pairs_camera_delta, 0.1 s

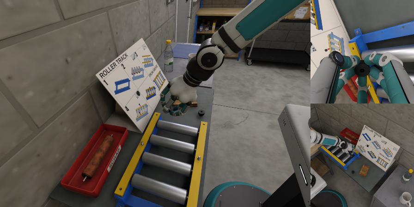R 56 16 608, -38 59 71, -9 74 -67, 24, tips 0 -20 146, 19 -6 146, 12 16 146, -11 16 146, -19 -6 146. Base. Camera 527, -5 -77 -63

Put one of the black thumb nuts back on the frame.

position x=-22 y=+16 z=-18 rotation rx=+4.7 ry=-10.6 rz=-9.6 grip=-15 thumb thumb_x=+0 thumb_y=+12 thumb_z=-7 index index_x=-18 index_y=+6 index_z=-10 middle middle_x=-11 middle_y=-14 middle_z=-10 ring ring_x=+11 ring_y=-16 ring_z=-11 little little_x=+17 little_y=+7 little_z=-10 | base forward=+0 left=+0 turn_left=+0.0
